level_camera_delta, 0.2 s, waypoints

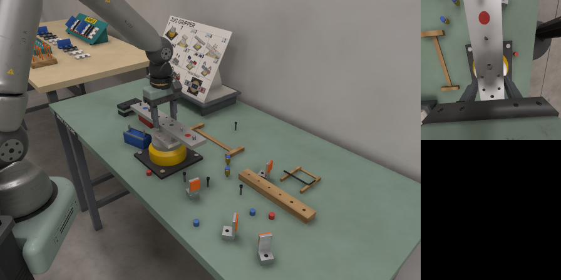R -142 488 892, 0 100 0, -75 0 -66, 56. Base. Camera 1433, 0 53 85, 100 0 0

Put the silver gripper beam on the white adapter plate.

R501505501500501500490 B500500500
